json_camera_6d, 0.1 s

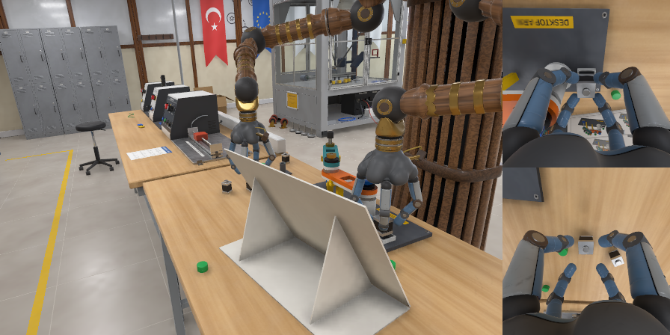R 1 9 1219, 6 94 33, -96 -4 28, 70, tips 0 -45 179, 45 0 179, 0 45 179, -44 0 179. L 331 126 857, 6 95 32, 93 6 -35, 47, tips 0 33 178, 33 0 179, 0 -34 178, -33 0 179. Base. Camera 491, -6 -94 -33
{"right": {"position": [0.001, 0.009, 1.219], "rotation": [-0.277, 0.335, -0.900, -0.959, -0.040, 0.280], "gripper": 0.070, "thumb": [0.000, -0.045, 0.179], "index": [0.045, 0.000, 0.179], "middle": [0.000, 0.045, 0.179], "ring": [-0.044, 0.000, 0.179]}, "left": {"position": [0.331, 0.126, 0.857], "rotation": [0.354, -0.320, 0.879, 0.933, 0.059, -0.354], "gripper": 0.047, "thumb": [0.000, 0.033, 0.178], "index": [0.033, 0.000, 0.179], "middle": [0.000, -0.034, 0.178], "ring": [-0.033, 0.000, 0.179]}, "base": [0.000, 0.000, 0.000]}

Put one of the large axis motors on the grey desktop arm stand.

{"right": {"position": [0.001, 0.009, 1.219], "rotation": [-0.277, 0.334, -0.901, -0.959, -0.040, 0.280], "gripper": 0.070, "thumb": [0.000, -0.044, 0.179], "index": [0.044, 0.000, 0.179], "middle": [0.000, 0.044, 0.179], "ring": [-0.044, 0.000, 0.179]}, "left": {"position": [0.333, 0.128, 0.857], "rotation": [0.354, -0.320, 0.879, 0.933, 0.058, -0.354], "gripper": 0.032, "thumb": [0.000, 0.029, 0.176], "index": [0.025, 0.000, 0.176], "middle": [0.000, -0.027, 0.176], "ring": [-0.026, 0.000, 0.176]}, "base": [0.000, 0.000, 0.000]}
